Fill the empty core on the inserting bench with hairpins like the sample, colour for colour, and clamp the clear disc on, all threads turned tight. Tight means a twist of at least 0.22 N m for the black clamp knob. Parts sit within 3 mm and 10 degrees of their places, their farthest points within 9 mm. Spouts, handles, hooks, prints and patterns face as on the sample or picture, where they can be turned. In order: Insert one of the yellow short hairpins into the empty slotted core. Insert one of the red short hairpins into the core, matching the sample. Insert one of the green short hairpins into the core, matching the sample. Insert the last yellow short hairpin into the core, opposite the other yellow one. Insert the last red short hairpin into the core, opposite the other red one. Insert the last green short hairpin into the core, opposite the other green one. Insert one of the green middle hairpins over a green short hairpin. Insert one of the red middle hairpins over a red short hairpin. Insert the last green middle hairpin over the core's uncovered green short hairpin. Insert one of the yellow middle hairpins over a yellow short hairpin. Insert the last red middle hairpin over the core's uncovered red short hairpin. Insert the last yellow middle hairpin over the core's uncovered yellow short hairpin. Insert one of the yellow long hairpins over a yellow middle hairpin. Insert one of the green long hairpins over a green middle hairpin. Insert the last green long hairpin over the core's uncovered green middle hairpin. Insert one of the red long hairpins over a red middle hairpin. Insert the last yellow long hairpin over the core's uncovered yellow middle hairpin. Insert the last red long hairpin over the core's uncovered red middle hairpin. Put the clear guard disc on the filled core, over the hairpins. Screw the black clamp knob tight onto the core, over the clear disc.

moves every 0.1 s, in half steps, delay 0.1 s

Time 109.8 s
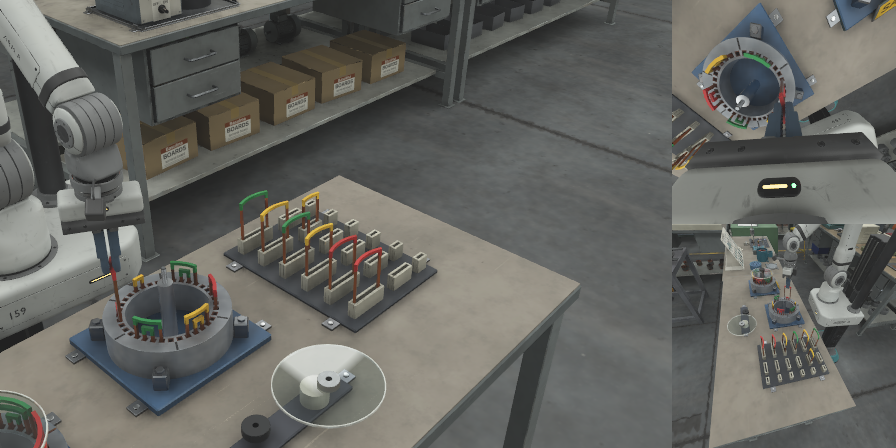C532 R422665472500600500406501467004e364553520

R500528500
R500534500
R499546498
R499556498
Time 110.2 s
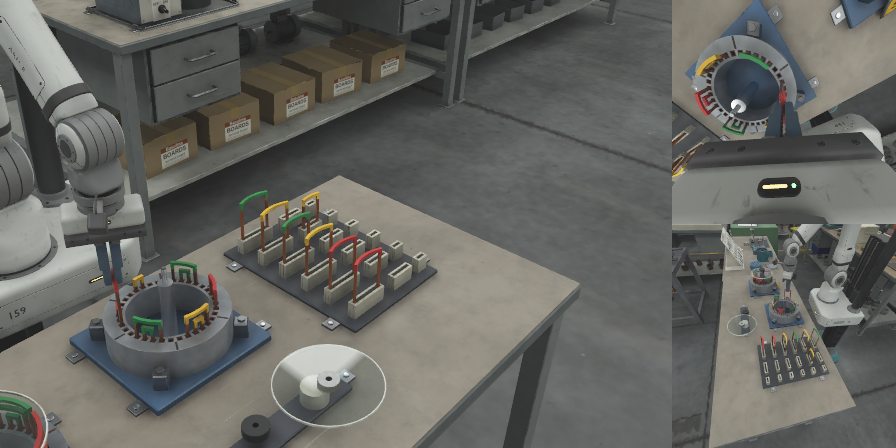C532 R422671473501600500406501467004e367554517

R500554500
R500542500
R500524500
hold
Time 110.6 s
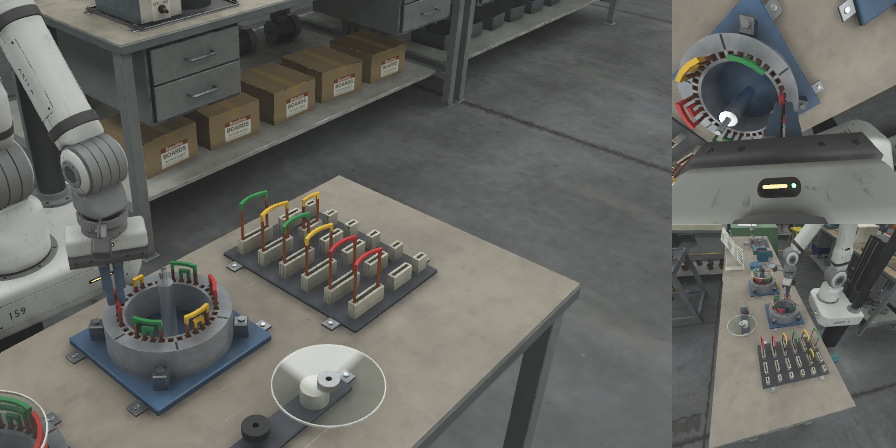C532 R422680473501600500406501467004e373555513

hold
R500510500500500500515
hold
hold
hold
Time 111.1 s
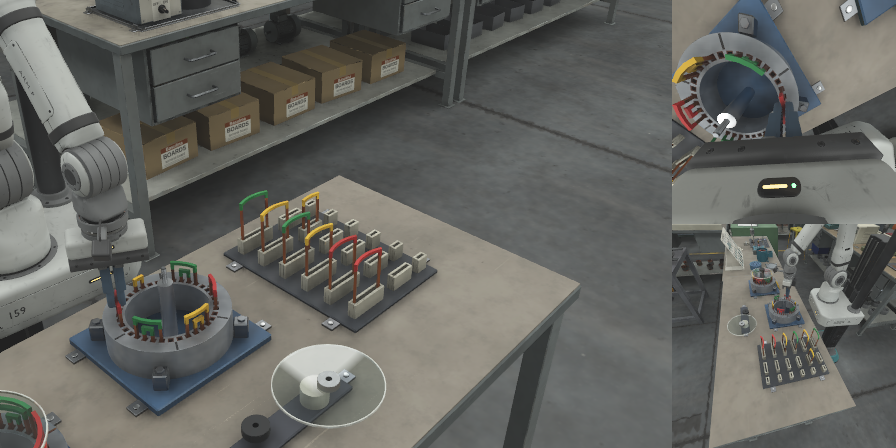C532 R422680473501600500406501467004e373555512

hold
hold
R502496499
R502484499
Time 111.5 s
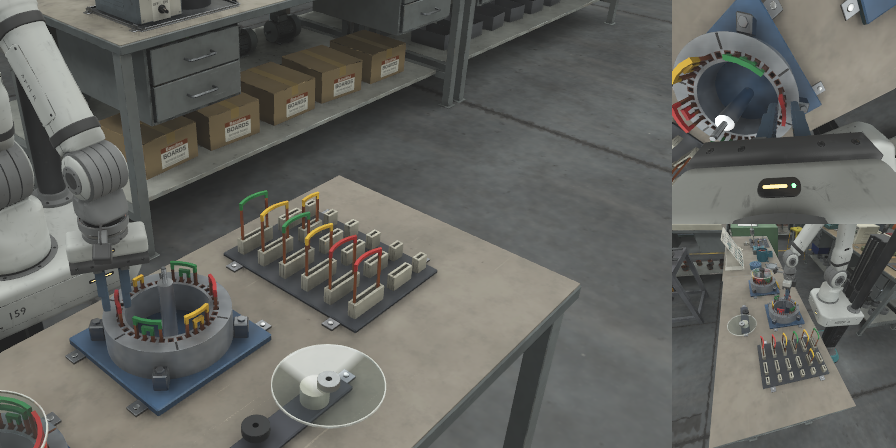C532 R422682473501600500406501467019e374555512

R500468500500502500500
R506444510500504500500
R518426521500508500500
R540430545500518500500
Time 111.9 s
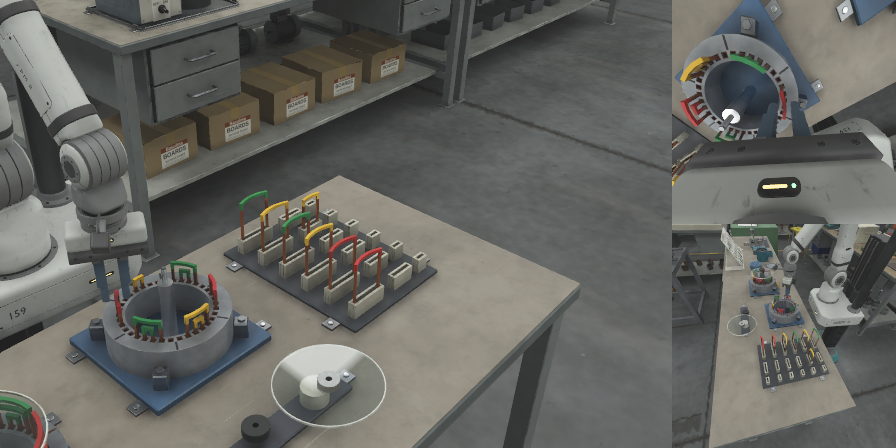C532 R423676473501600500405501468019e370554515

R556448568500528500500
R569470583501532502500
R576484588503532500500
R577496589502532499500
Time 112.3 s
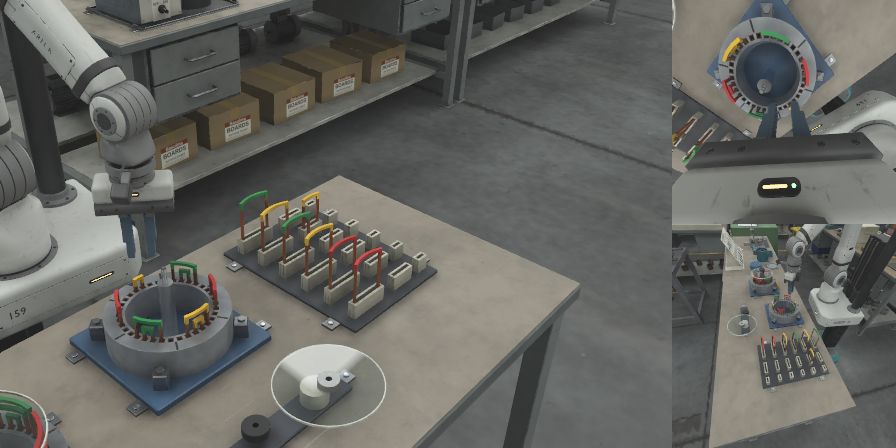C532 R433664485501600500401500484019e365553520

R577502589502534499500
R574506589502534499500
R574510589502532499500
R576512591500532500500
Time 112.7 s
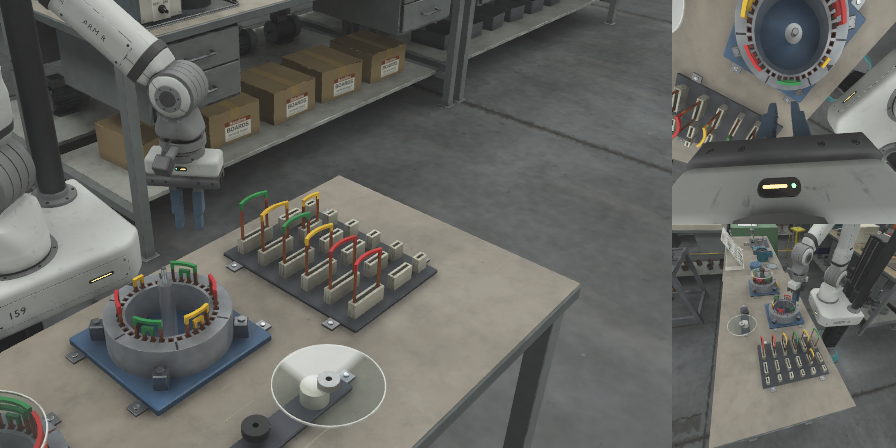C532 R449663503500600500400500508019e373554519

R577512589500534500500
R577510589502534499500
R576510588502532499500
R574512589502532499500
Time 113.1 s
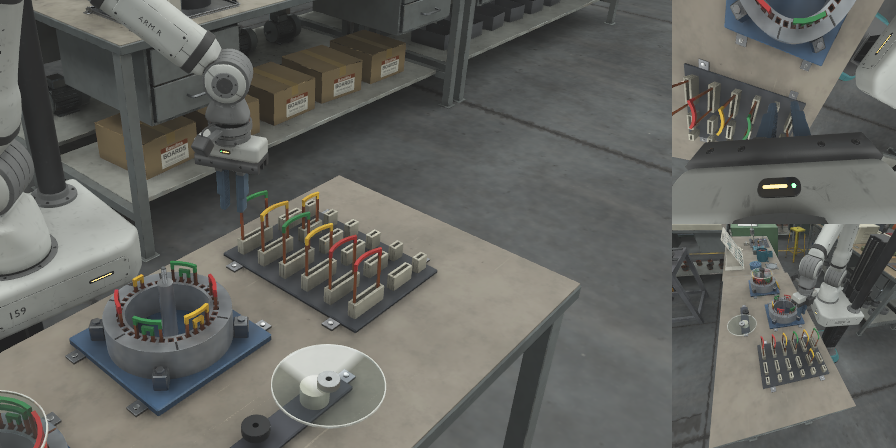C532 R464665521500600500405500531019e386557522

R576514591502532499500
R577514589502534499500
R576516588502532499500
R571518582500530500500
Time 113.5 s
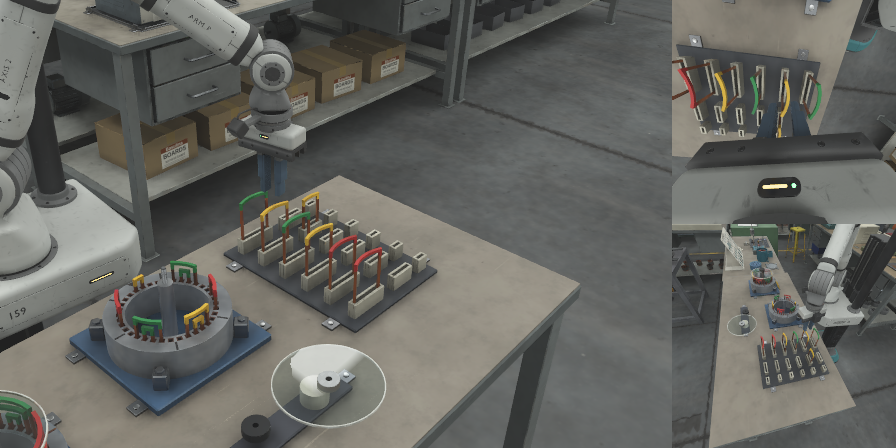C532 R479667539500600500414500552019e401562528

R564520574500524500500
R545520554502514499500
R527520532502506499500
R510512512
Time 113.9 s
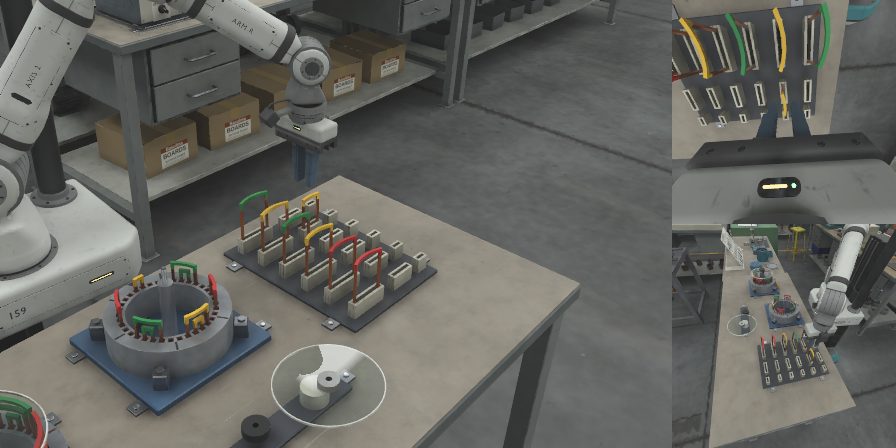C532 R492671554500600500424500565019e413569535

hold
R500500500
hold
hold
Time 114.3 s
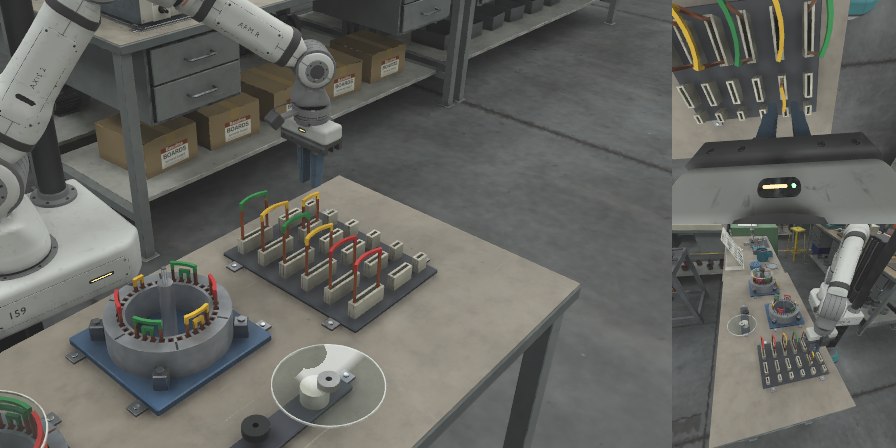C532 R494672556500600500425500566019e415570536

hold
R500508500
R500516500
R500530500500498500500
R500536500
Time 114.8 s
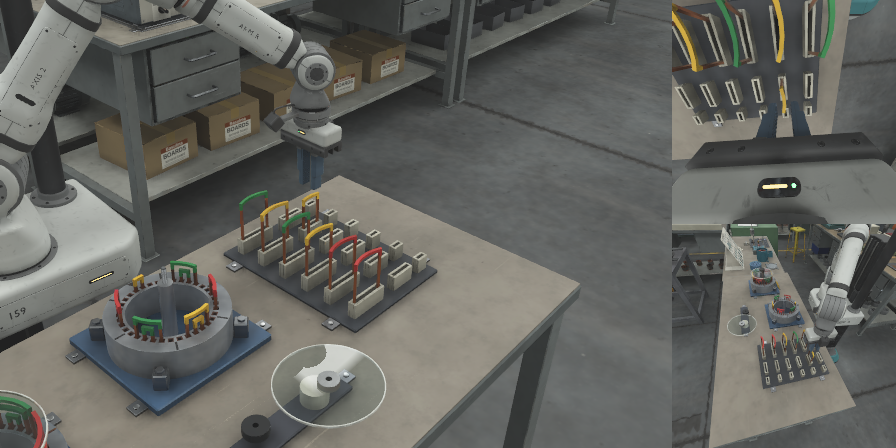C532 R494674556500600501425500566019e415571536

R500532500
R500524500500500500481
R498514501
R498506501
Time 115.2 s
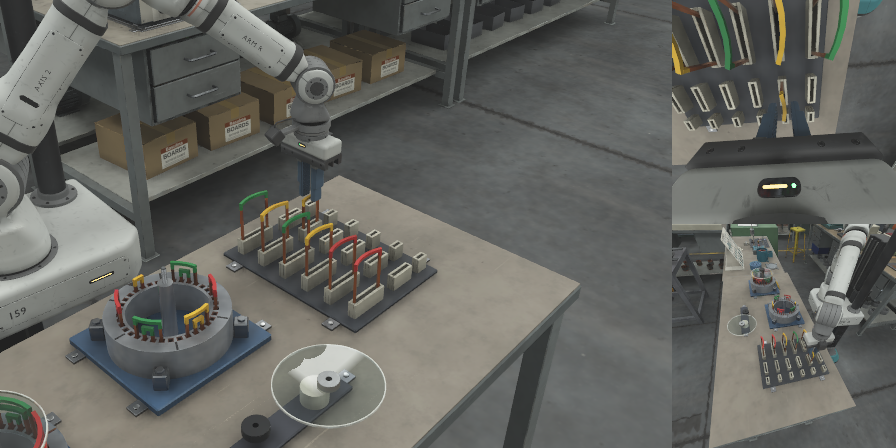C532 R494680556500600501424500565019e418572537

hold
R500500500
hold
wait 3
R500486500
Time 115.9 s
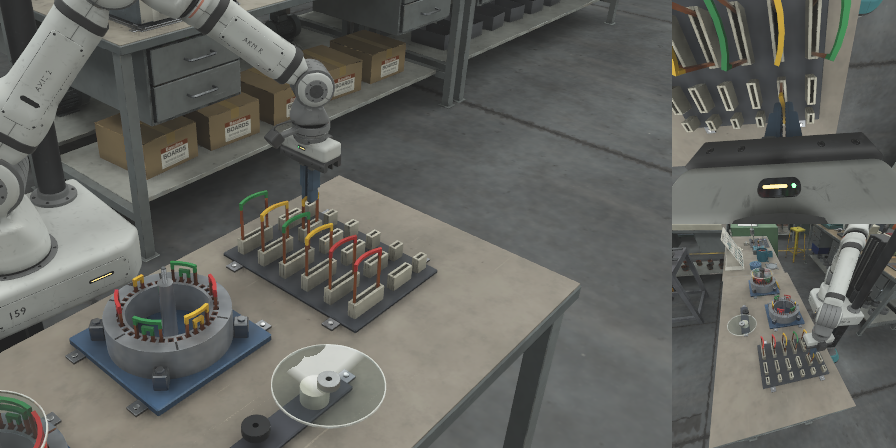C532 R494681556500600500424500565004e418573537

R500468500
R500438500
R499414498
R492396491
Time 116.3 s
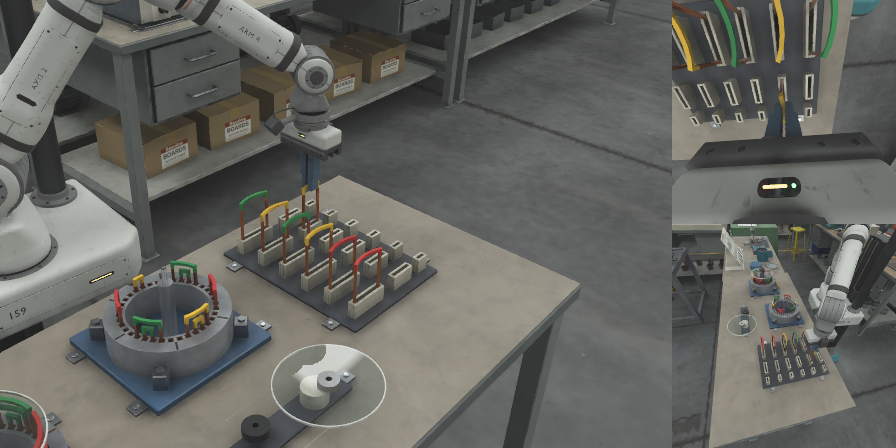C532 R494675556500600501424500565004e416571536

R482392481
R465400467
R449416451
R432440434
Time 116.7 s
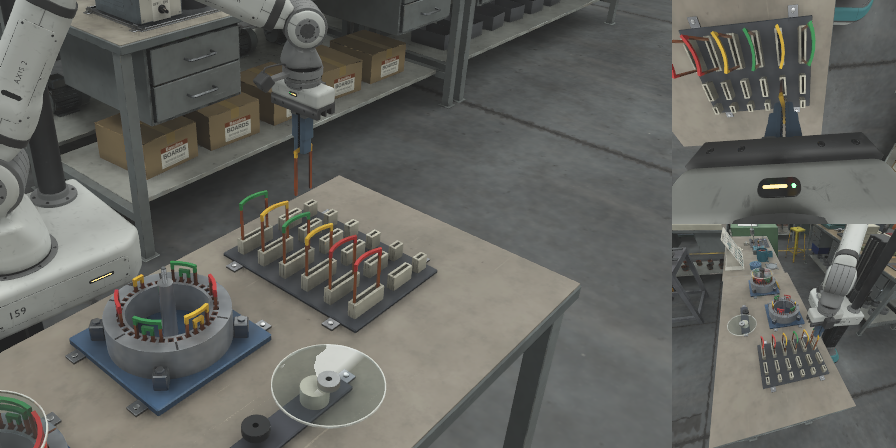C532 R488652551501600501424500565004e405564533

R424462425
R419484422
R418496420
R418508420
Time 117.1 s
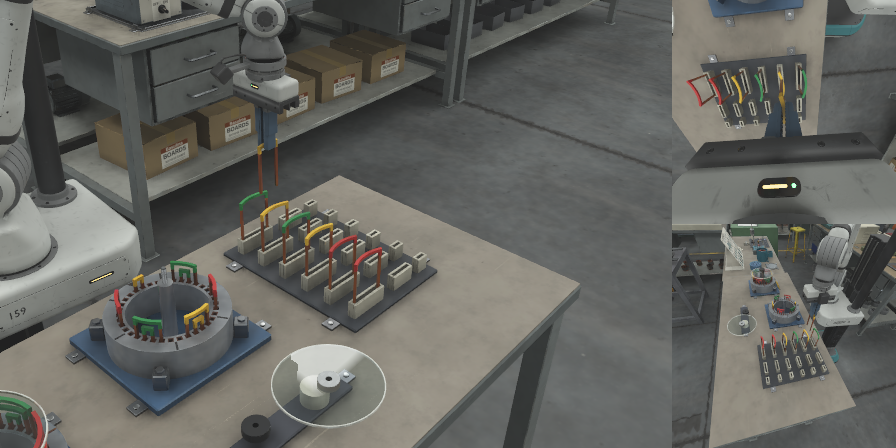C532 R473645536501600501424500565004e388557526

R418514420
R418518420
R418516420
R418516420
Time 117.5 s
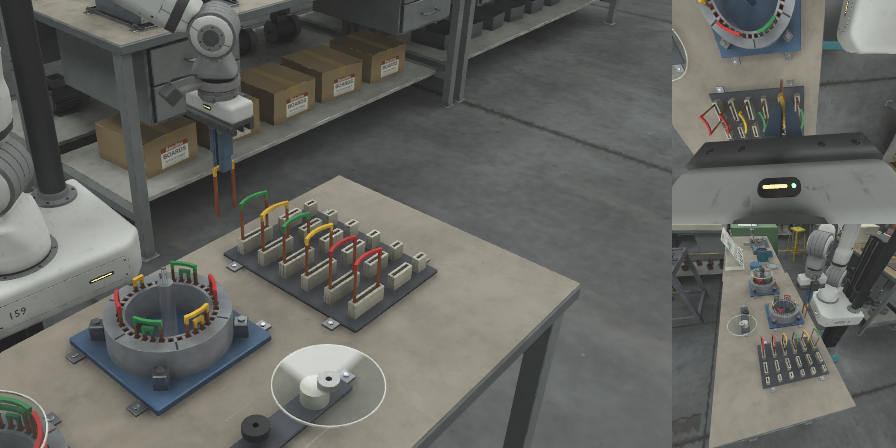C532 R456648520501600501424500565004e372554522

R418518420
R418522420
R419524422
R424524425
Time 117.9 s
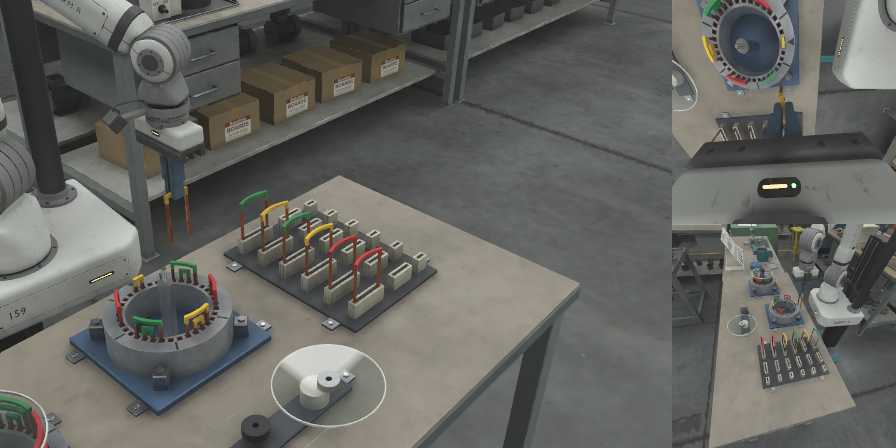C532 R439652504501600501424500565004e359553522

R432524431
R452524452
R471522472
R488512486
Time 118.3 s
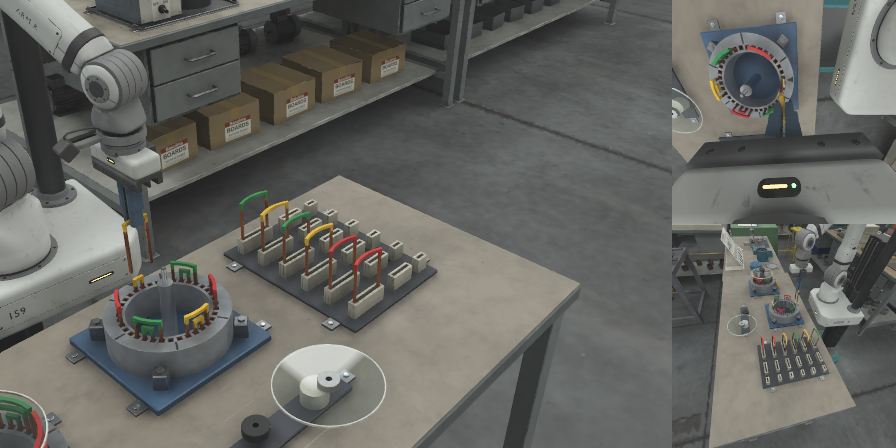C532 R427657492501600501424500565004e353554526

hold
R502500499
hold
hold
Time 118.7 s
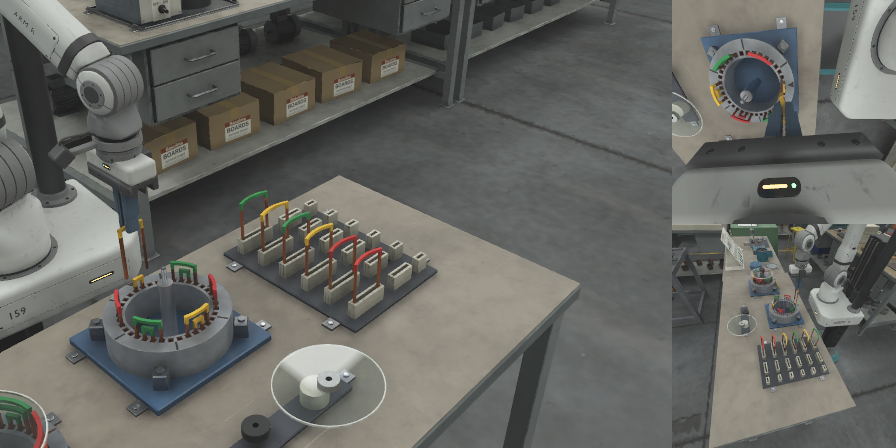C532 R426658491501600500424500565004e353554526

hold
R500512500
R500526500
R500538500
R500540500
